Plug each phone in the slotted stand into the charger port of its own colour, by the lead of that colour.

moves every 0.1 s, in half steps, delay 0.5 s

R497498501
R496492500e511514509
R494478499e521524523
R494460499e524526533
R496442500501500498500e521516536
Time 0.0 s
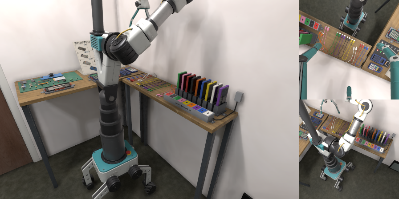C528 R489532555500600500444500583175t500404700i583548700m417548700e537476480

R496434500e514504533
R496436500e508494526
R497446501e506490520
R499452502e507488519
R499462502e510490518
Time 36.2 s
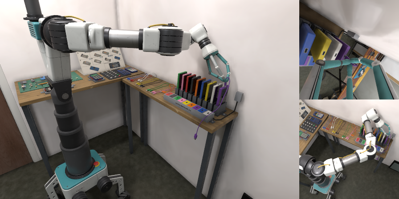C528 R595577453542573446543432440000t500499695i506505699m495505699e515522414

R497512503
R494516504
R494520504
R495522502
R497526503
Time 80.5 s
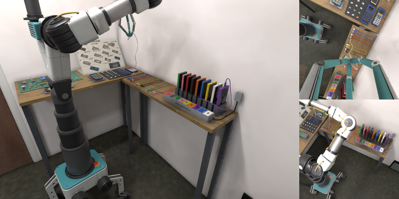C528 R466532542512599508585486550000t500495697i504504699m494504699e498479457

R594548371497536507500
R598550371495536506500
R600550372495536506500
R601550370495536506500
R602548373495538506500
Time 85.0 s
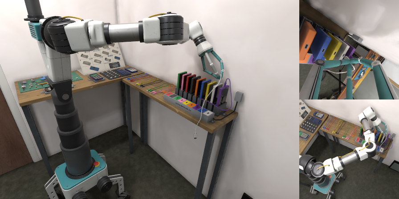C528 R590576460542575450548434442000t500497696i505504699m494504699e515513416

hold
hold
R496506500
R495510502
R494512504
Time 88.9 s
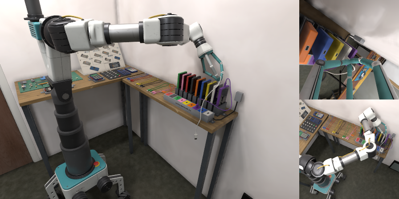C528 R590578460542576450548435441000t500498695i505505699m494505699e515514416

Rm501500500
Ri499499500
Rt500501500
hold
hold
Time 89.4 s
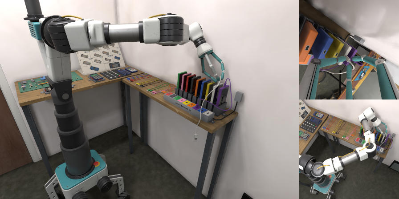C528 R590578460542576450548435442022t500483699i515509699m485509699e515514416

R495492502t500499500i501501500m499500500
R481470509t500495500i504502500m496502500
R466444517502498501500
R451430511507488510500e494466469
R443430494514476522500
R443440470521460536500
R444452455528450546500
R446464445530444549500
R446470445532442550500
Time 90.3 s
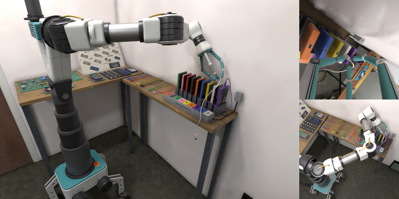C528 R587573462542576451549435442029t500479699i518510699m482510699e514511415

R446480445529440548500
R444490444522438543500
R441506440513430534500
R436522438506424525500
R431536434501420518500
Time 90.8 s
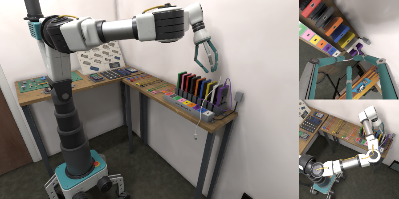C528 R575564457530592476580462453030t500478699i518510699m482511699e509507390

R430544433500418515500
R433550434499416513500
R437556436499416513500
R442570439499418506500
R449588444501422498500
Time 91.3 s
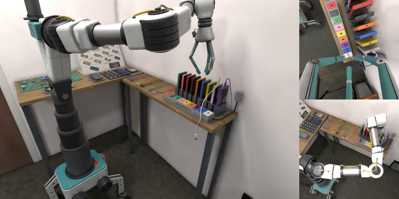C528 R562565446510599498599489495030t500478699i518510699m482511699e501512372

R461618449506430483500
R472642456511436470500
R480660462517440464500
R484660468518444460500
R487642475517450464500
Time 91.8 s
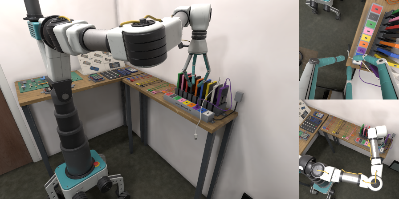C528 R549578432503600501585497552030t500478699i518510699m482511699e491517357

R489614480513460471500
R492572488509474480500
hold
R496510498
hold
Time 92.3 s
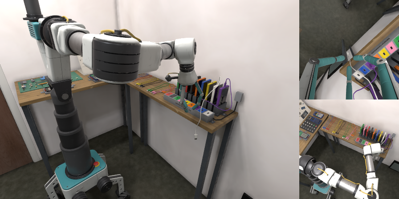C528 R546608425522597514551476582030t500478699i518510699m482511699e474520342

hold
hold
hold
hold
R499496502
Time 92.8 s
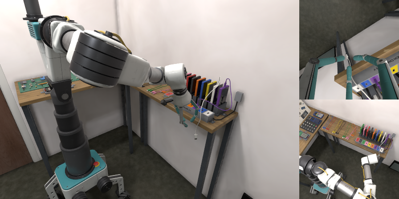C528 R546620423529593523535467588030t500478699i518510699m482511699e471520339

hold
hold
R497496501
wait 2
R499502502491478491500
R501506503484454482500
R502510501477436474500
R502512501475430473500
R503512499473430472500
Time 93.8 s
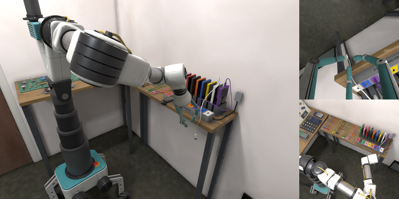C528 R546620423529593523536467587030t500478699i518510699m482511699e471520339

R504512502474430471500
R504512500474430471500
R504512500474430471500e497502497
R504512500473430472500
R504510500476430471500
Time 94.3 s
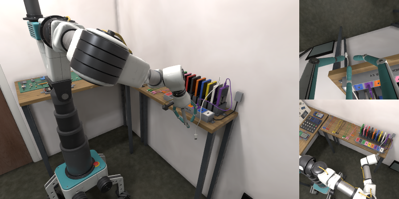C528 R547622423534591522499477597030t500478699i518510699m482511699e472519340

R503512499475428473500
R503512499476428471500
R505512498474430471500
R505510498475434473500
R503506499482452481500
